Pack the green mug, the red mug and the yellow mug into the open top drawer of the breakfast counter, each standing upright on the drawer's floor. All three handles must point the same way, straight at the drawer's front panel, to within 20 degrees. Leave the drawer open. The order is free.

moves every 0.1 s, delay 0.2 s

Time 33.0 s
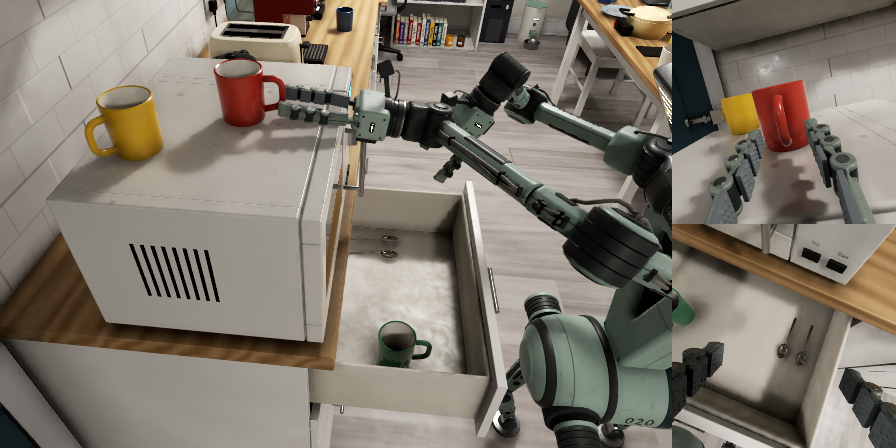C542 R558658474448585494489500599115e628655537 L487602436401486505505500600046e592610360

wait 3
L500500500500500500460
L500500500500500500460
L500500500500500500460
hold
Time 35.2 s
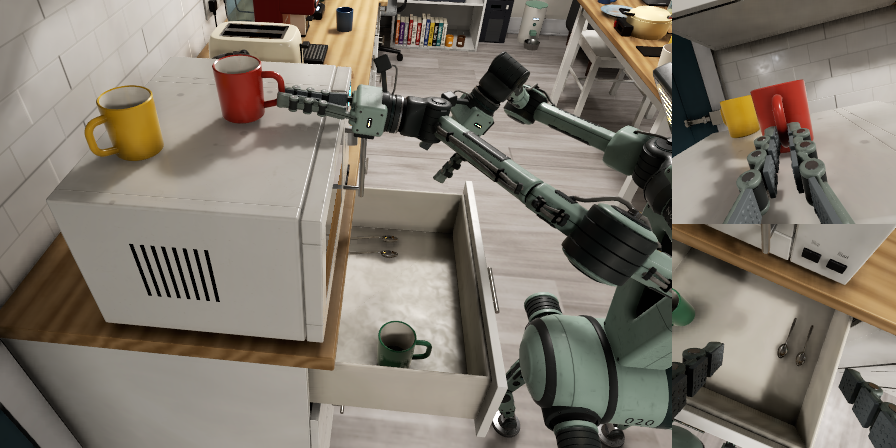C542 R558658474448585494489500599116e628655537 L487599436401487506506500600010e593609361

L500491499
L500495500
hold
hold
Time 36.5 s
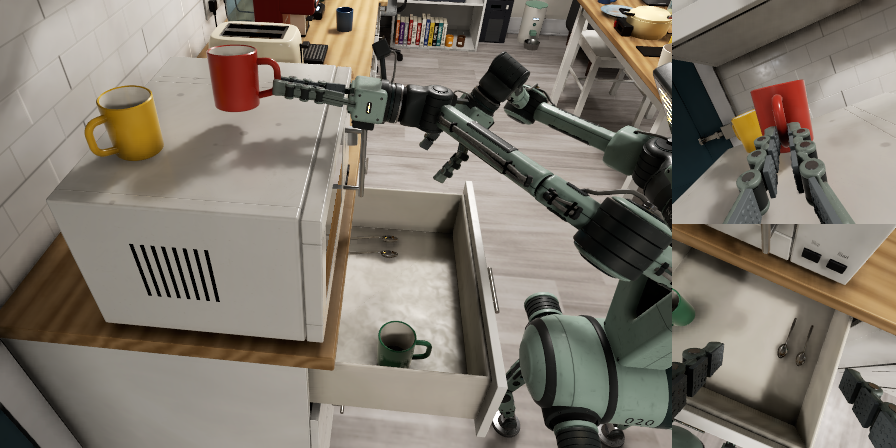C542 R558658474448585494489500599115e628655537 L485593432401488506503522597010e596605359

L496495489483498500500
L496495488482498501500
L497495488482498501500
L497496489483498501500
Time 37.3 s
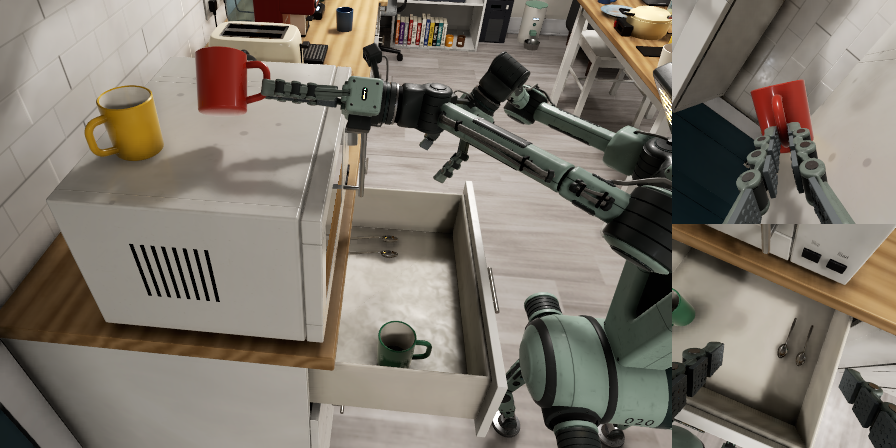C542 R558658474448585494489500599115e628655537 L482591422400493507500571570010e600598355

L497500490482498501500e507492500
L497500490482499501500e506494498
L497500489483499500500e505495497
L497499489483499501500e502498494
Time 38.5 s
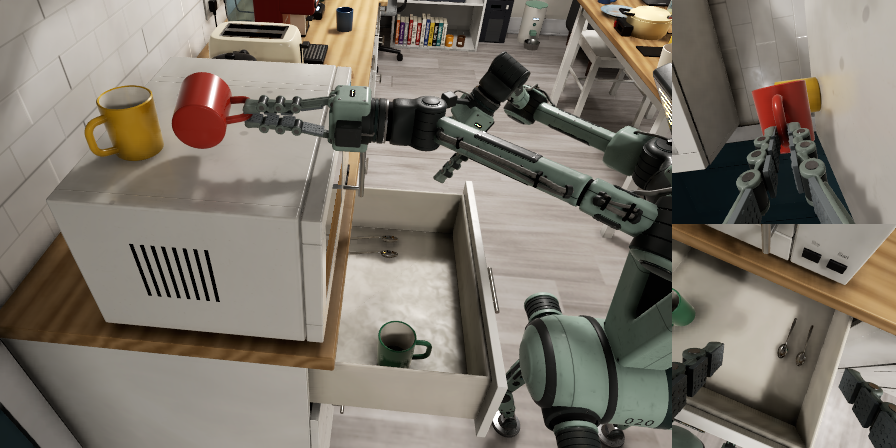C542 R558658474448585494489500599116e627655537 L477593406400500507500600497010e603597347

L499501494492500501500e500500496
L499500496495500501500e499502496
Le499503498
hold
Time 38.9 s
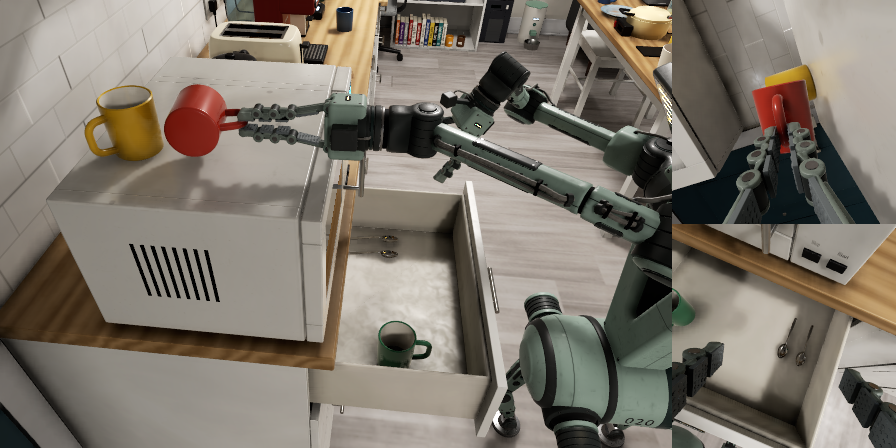C542 R558658474448585494489500599116e628655537 L476594404400500506499599486010e603597345

hold
hold
hold
L499499496
L497499491
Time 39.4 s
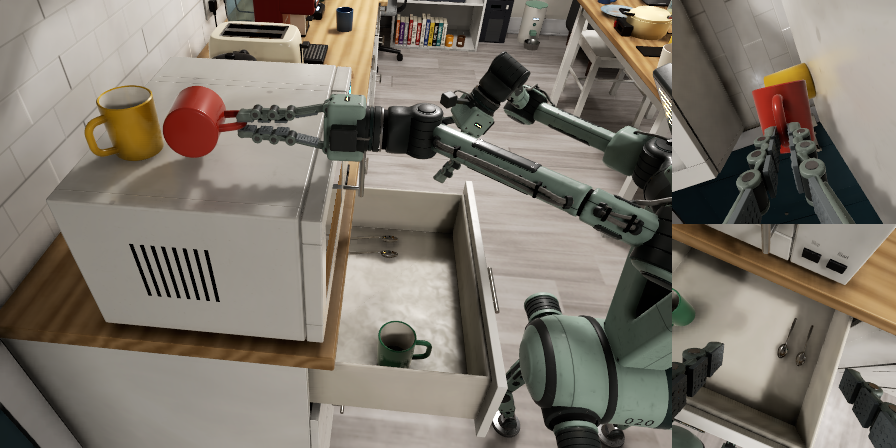C542 R558658474448585494489500599115e627655536 L476594404400500506499599486010e603597345

L494499483
L491499476
L487499470
L483500469e495511486
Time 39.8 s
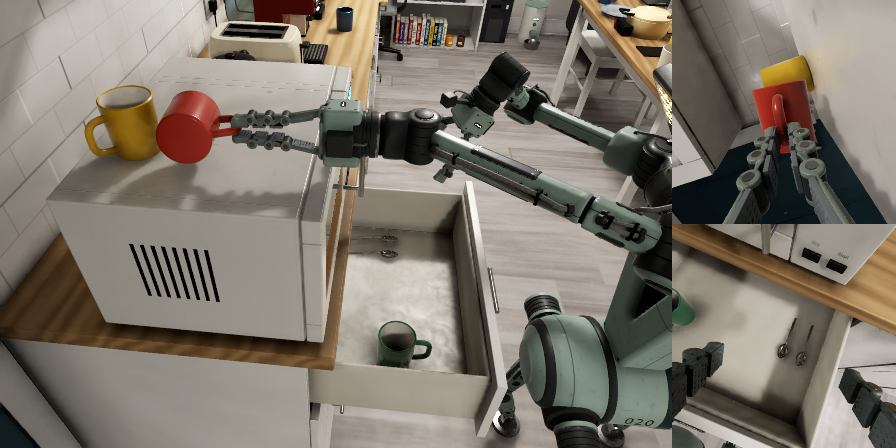C542 R558658474448585494489500599115e627655536 L473594397400500506499599486010e602598342

L479500471e491516490
L477501475e490516497
L476501481
L477500487
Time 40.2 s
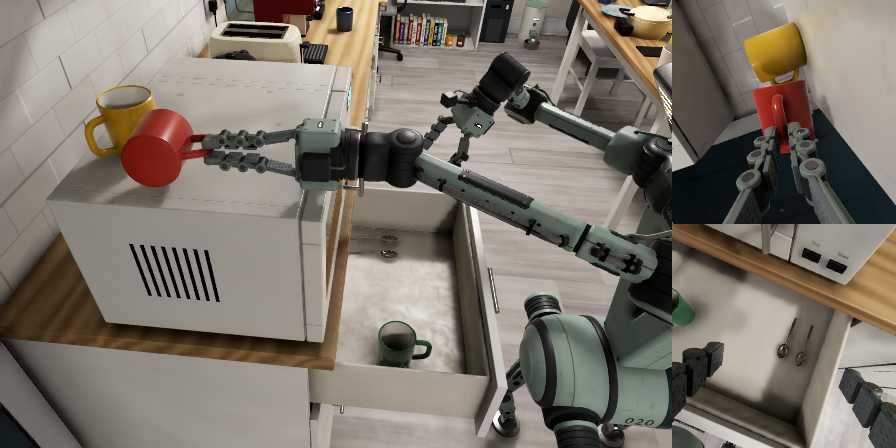C542 R558658474448585494489500599115e628655537 L465594384400500506500599486010e599604338

L478500494
L480500498e486518519
L481500502
L481500503
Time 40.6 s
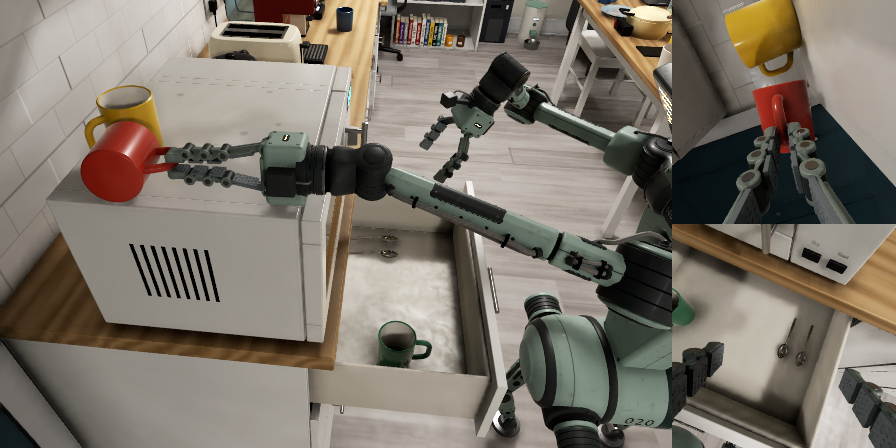C542 R558658474448585494489500599115e628655537 L454595380400501506500599486010e594610345

L484498505
L488498504500500502500
L492498503
L494499501
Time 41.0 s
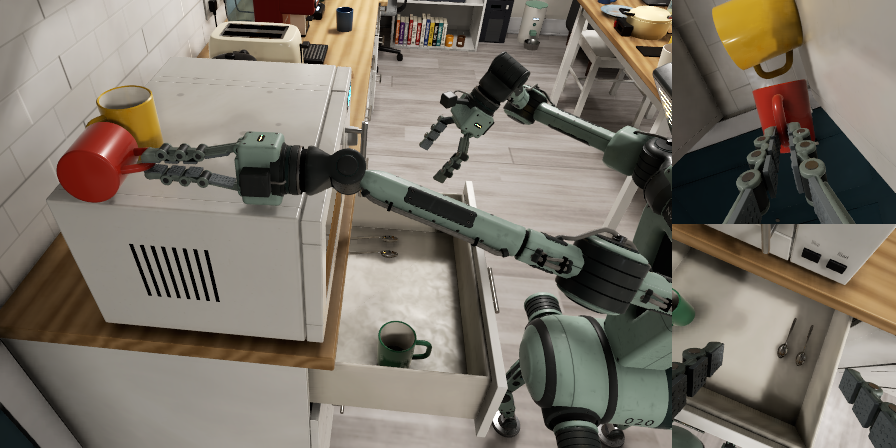C542 R558658474448585494489500599115e627655536 L448596381400500506499599486010e589618357

L497499501
hold
hold
hold
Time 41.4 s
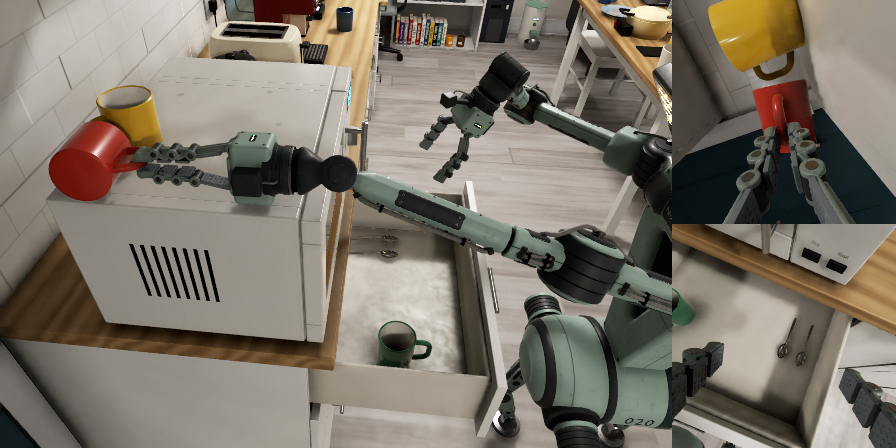C542 R558658474448585494489500599116e627655536 L446596381400500506499599486010e588621362

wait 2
L500498500
hold
L500498500
hold
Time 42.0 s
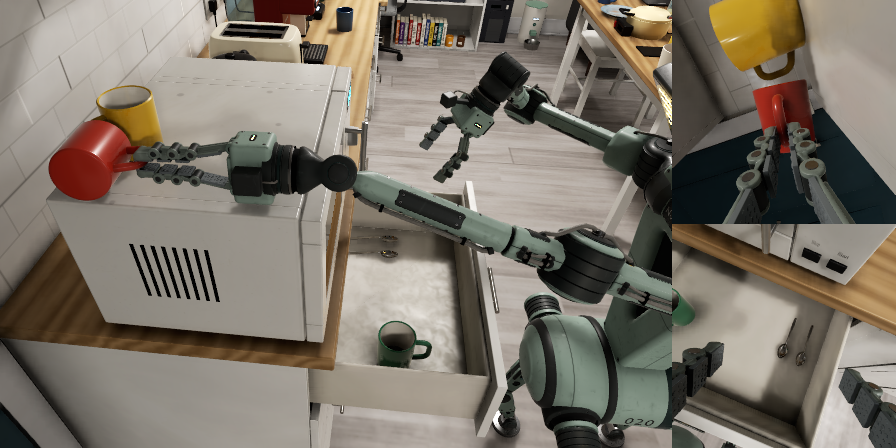C542 R558658474448585494489500599116e627655537 L446596381400500506499599486010e588621362

hold
L499498504e499506518
L499500506e499509529
L500500509e500507519
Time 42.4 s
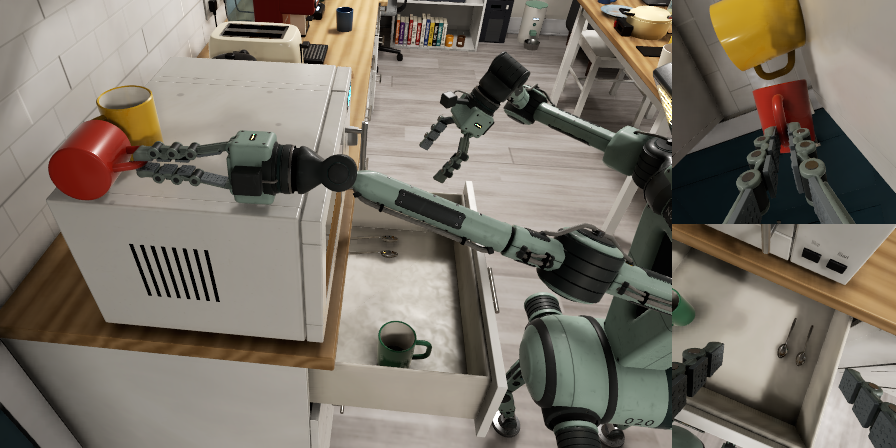C542 R558658474448585494489500599116e628655537 L446595382400500506499599486010e587622365

L501499508e500500504
L502499507
L501499506
L500499505
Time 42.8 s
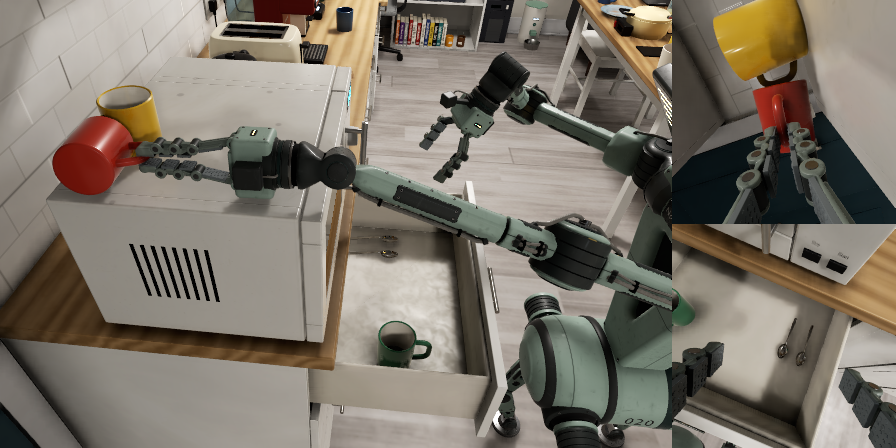C542 R558658474448585494489500599115e627655536 L447596386400500506499599486010e587623369

L501498503
L502498501e500494490
L503497501e502490481
L506496500500501501500e503485475
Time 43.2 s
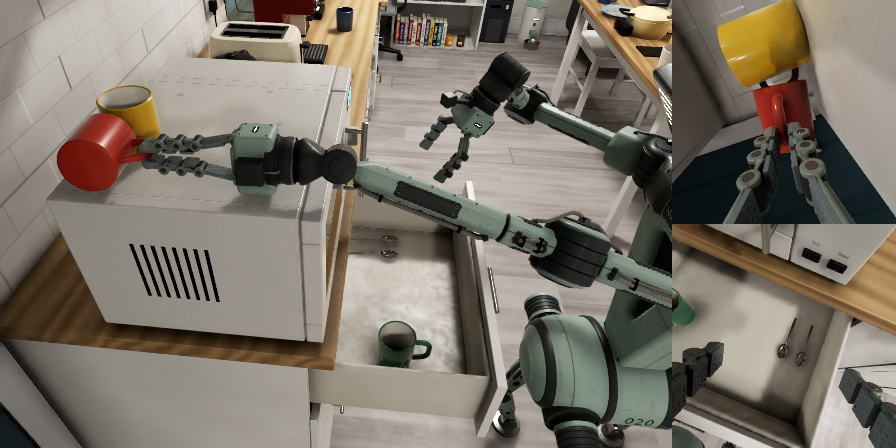C542 R558658474448585494489500599115e627655536 L447596387400500506499599486010e588622369

L508498501e505483473
L510499500e506483474
L512500500500502500500e507484474
L514500500e508487472
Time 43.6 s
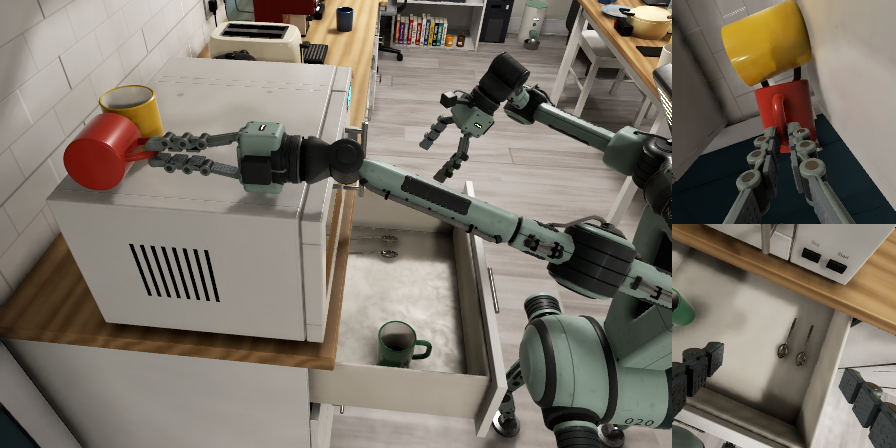C542 R558658474448585494489500599115e627655537 L450595387400499507498599486010e590615358

L516499500500502501500e507491472
L516498500500503501500e507492474
L514498499e507494478
L511498499500502500500e505496484
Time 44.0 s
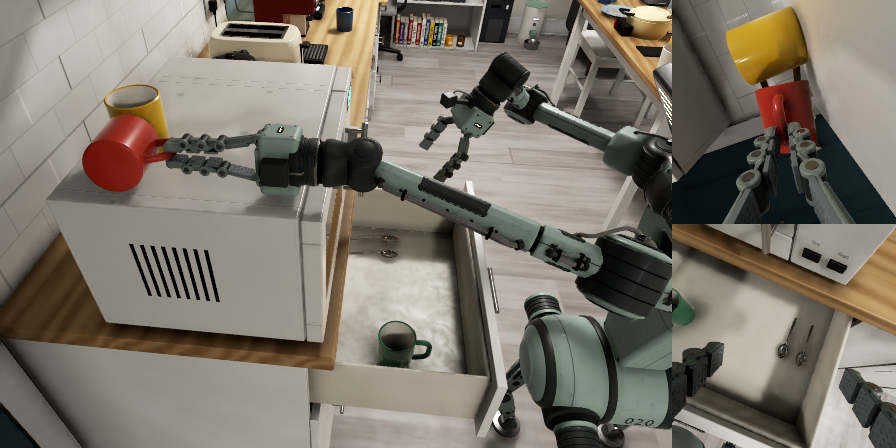C542 R558658474448585494489500599116e628655537 L457595387400499510498599486010e594610346

L508498499
L504499500
L501499500
L500499500
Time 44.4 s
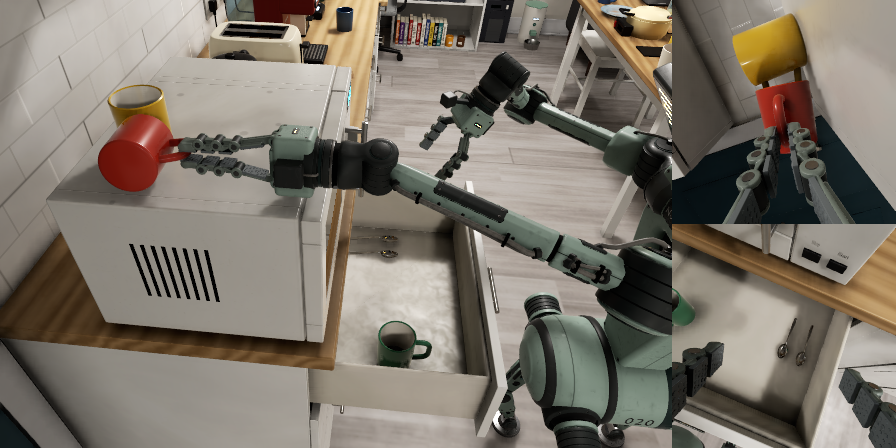C542 R558658474448585494489500599115e628655537 L460595387401500511498599486010e595609341

hold
hold
L502499500
L504499500
L508499500500501501500
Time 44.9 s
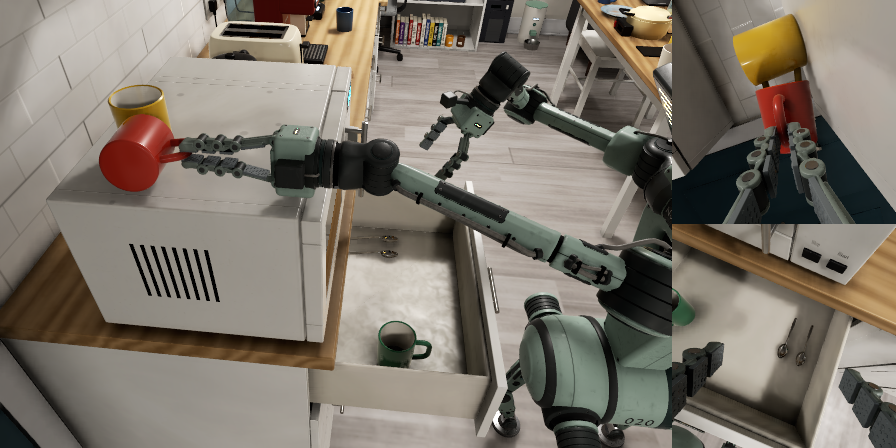C542 R558658474448585494489500599115e627655537 L460595386401500511498599486010e596609341

L511499500
L515499500500502500500
L517499502500502500500
L518499502500503500500
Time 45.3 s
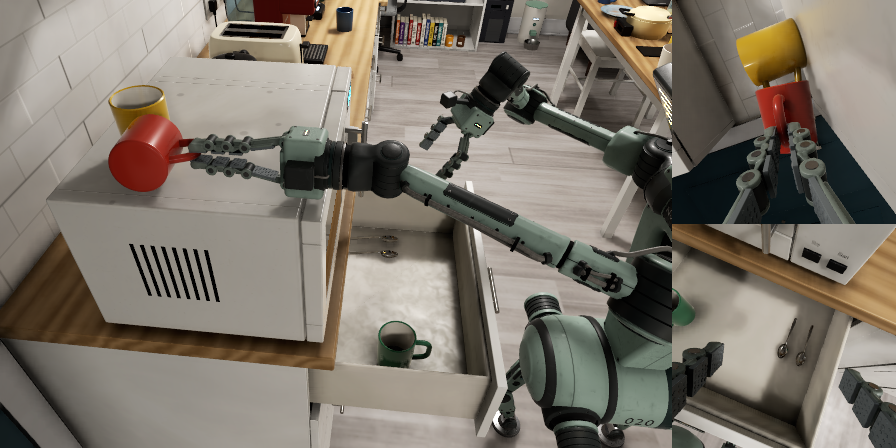C542 R558658474448585494489500599115e628655537 L466595386401500512498599486010e598607335

L518499503500503501500
L517499504500503501500
L517499506500503500500
L516499507500504500500
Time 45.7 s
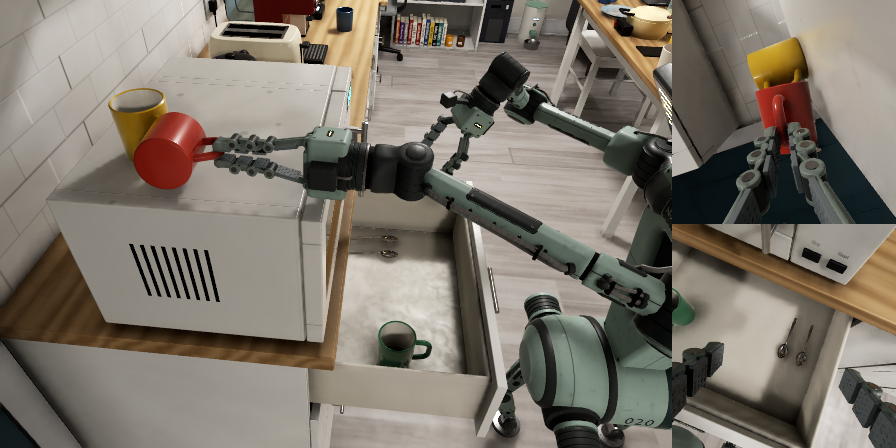C542 R558658474448585494489500599116e628655537 L472595388401499516497599486010e601606328

L515499509500505501500
L513498508500504501500
L510498508500503501500e505495497
L507499506e504496499
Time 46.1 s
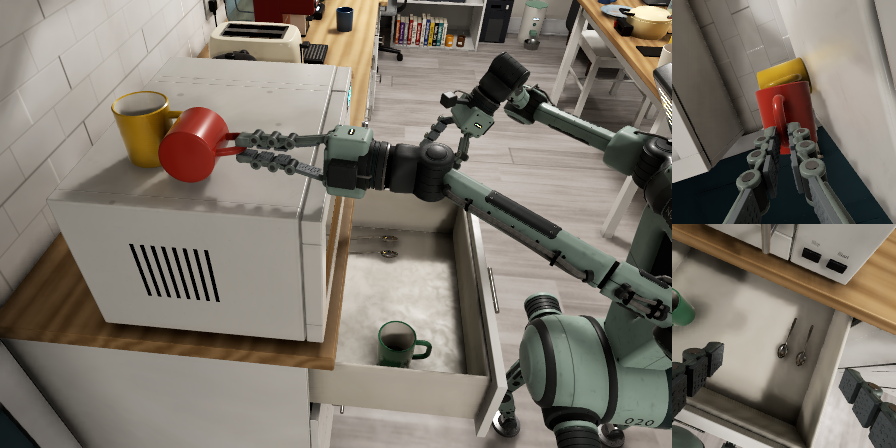C542 R558658474448585494489500599115e628655537 L479595391402500522497599486010e604606324

L504499504500502501500e501500498
Le500501498
L501499500
hold
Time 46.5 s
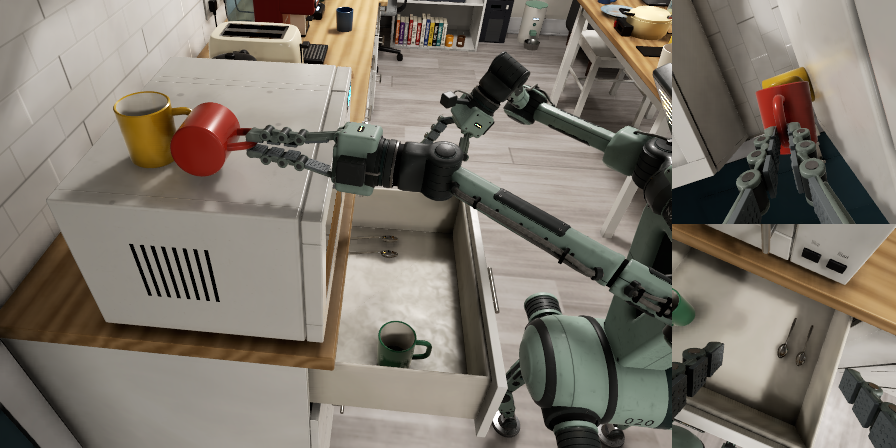C542 R558658474448585494489500599116e627655536 L481595393403499524496599486010e605605323

hold
L502498499501500500500
L504497497503500500500
L508495495506500501500
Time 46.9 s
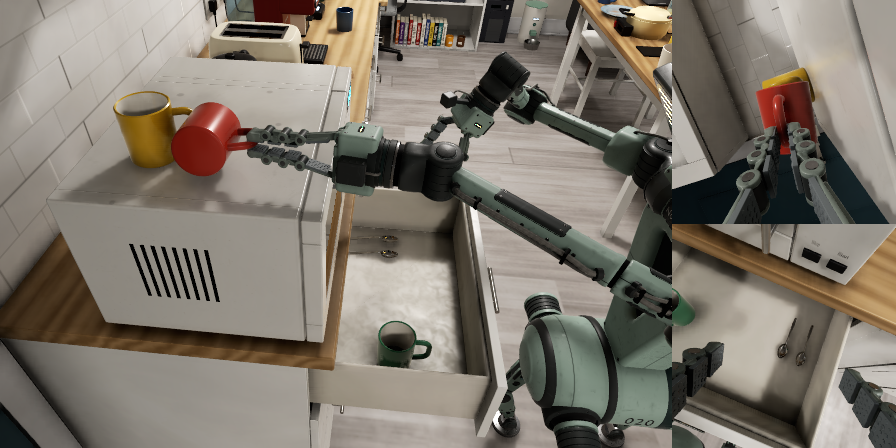C542 R558658474448585494489500599115e628655537 L481595393403500524497599487010e605604323

L511494494508500500500
L514494496512501499500
L515492498515502499500
L514494500517502498500
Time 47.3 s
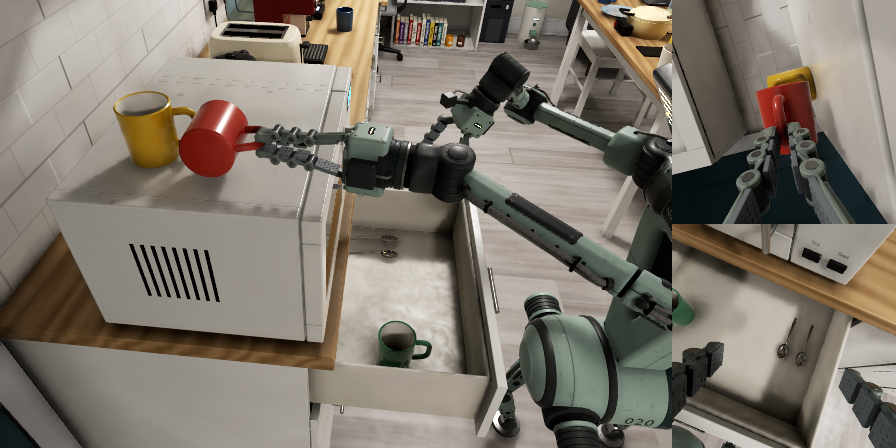C542 R558658474448585494489500599116e628655537 L487593391403498524498600503010e607606318

L512494501518503498500
L512495502518503498500
L513495502518503498500
L513495503518504497500
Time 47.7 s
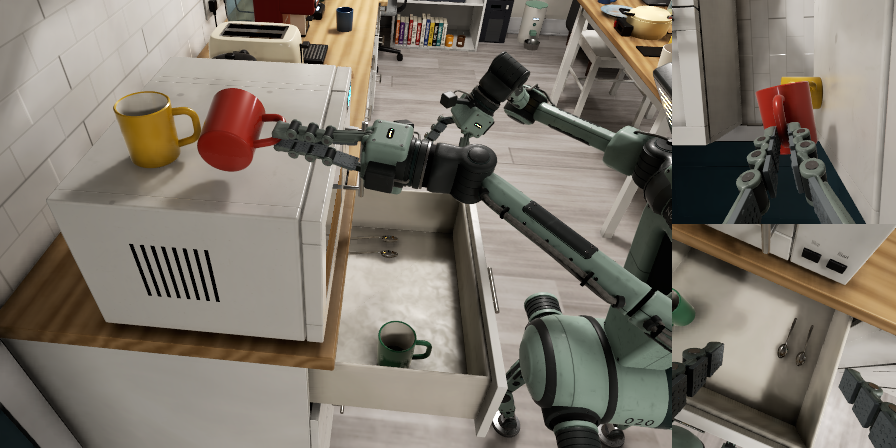C542 R558658474448585494489500599115e628655537 L492591391404495527503596529010e607611313

L513495503518504497500e501508492
L513496502518504497500
L515496503517505497500
L515497502517505497500
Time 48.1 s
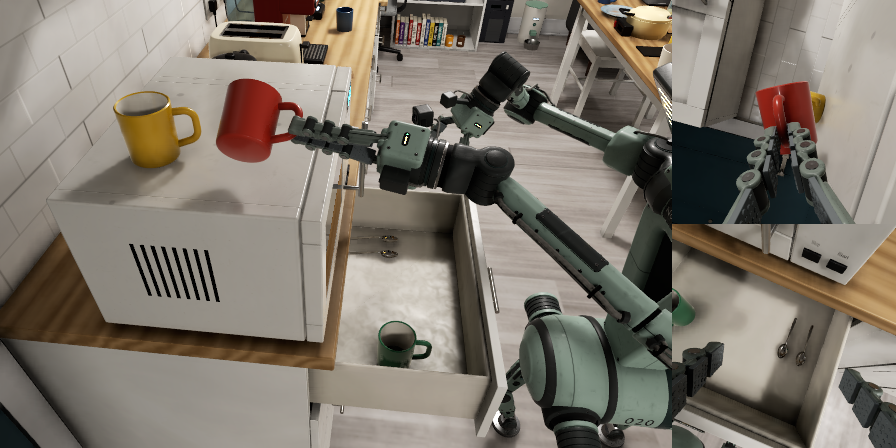C542 R558658474448585494489500599116e628655537 L498589392405492530509586551010e607615309

L516498502517505497500
L516498502517506496500
L517498502517507496500e504509490
L517498502517507496500e505509490
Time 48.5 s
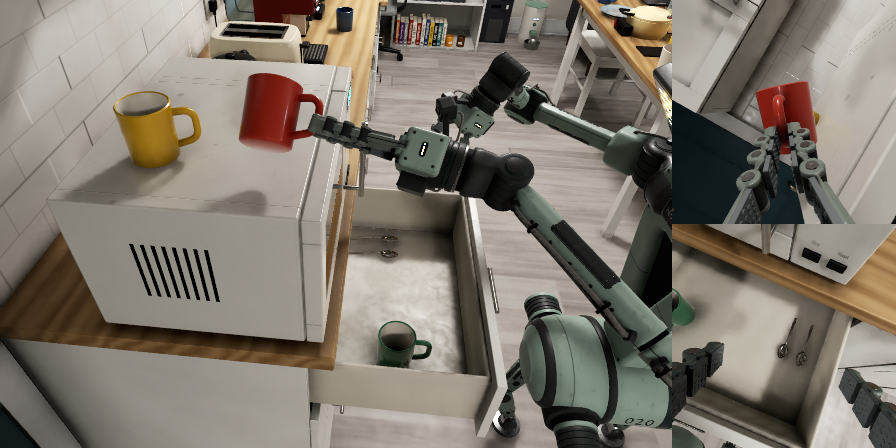C542 R558658474448585494489500599115e628655537 L505589393408489537521566572010e608621305

L517498502517506495500e503511491
L517499502516506495500
L518499503516507495500
L520500503516509495500
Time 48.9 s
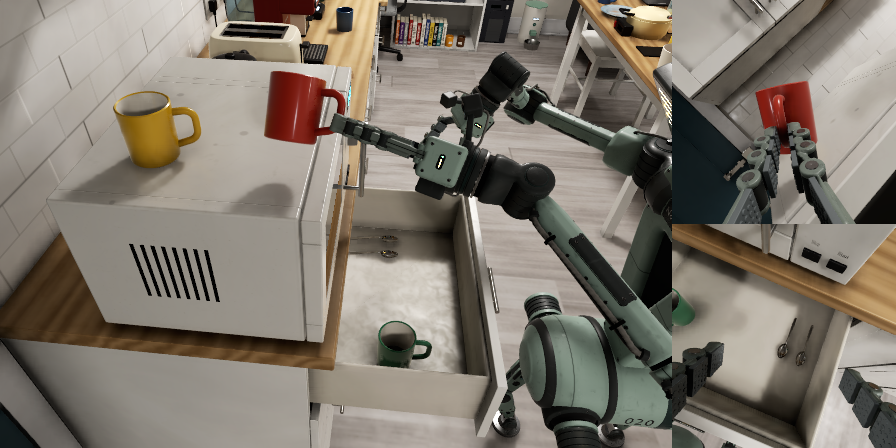C542 R558658474448585494489500599115e628655537 L513589394410487542533544583010e610625301

L524502504515510495500
L528504505513510495500
L532506507512512494500e512510486
L534509508511513494500
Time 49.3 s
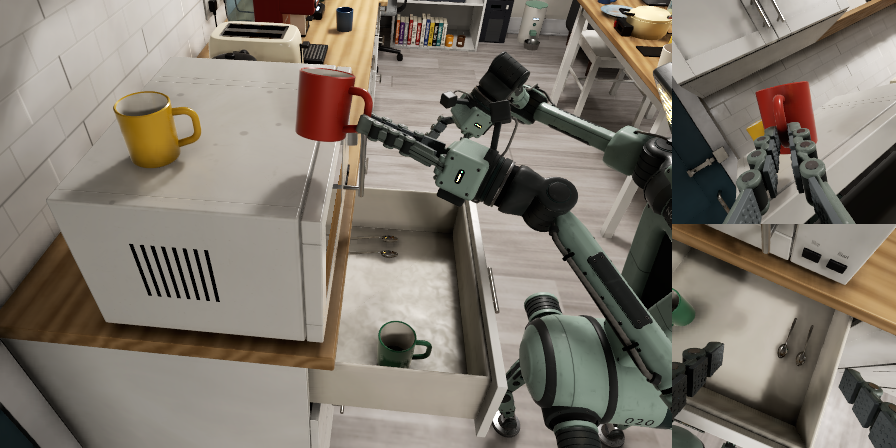C542 R558658474448585494489500599116e628655537 L524590397416484553549522584010e613631296

L534512508511512495500
L531520509509510495500
L526528510506509496500
R500497499500502499500 L522537511504507498500e506521493
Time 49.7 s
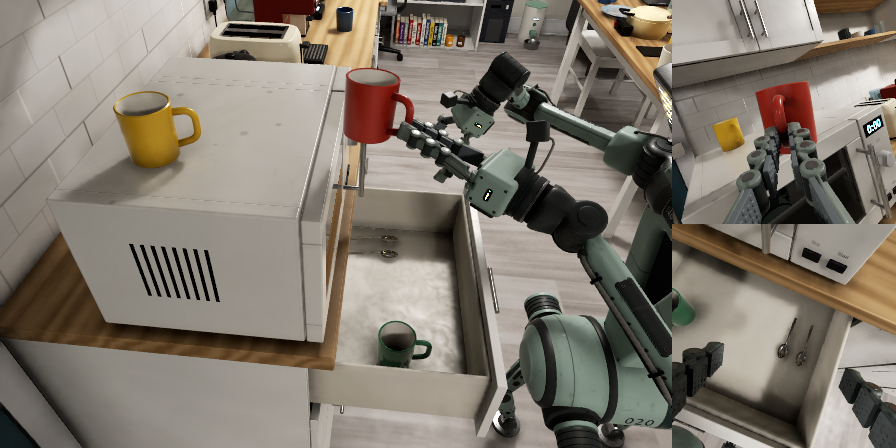C542 R558658474448585494489500599115e628655537 L539598400425483564564506577010e618638290

R500494499500504499500e497489498 L518544512503504499500e502530494
R500488498500506497500e494481496 L516549512502503499500e496541500
R500483498500509496500e492474493 L514549512501503499500e496549504
R500482497501510496500e491471491 L512543511e497548505
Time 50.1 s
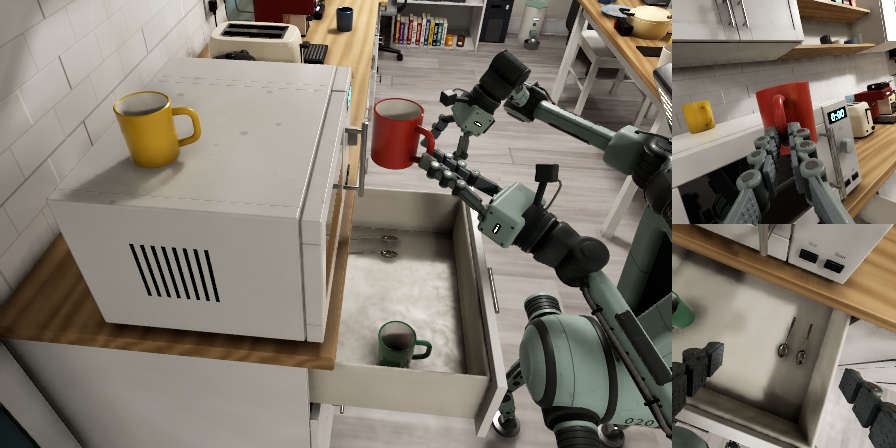C542 R558654473450587497496501600116e626650535 L547617406429482568569501573010e619651288

R500482497500510496500e492472490 L510536509500502500500e499552509
R500481497500511496500e493473489 L509533509500502500500e501558514
R498481494500511496500e491472486 L508536509501501500500e505566520
R497482491499511496500e491473484 L508539509e511571525
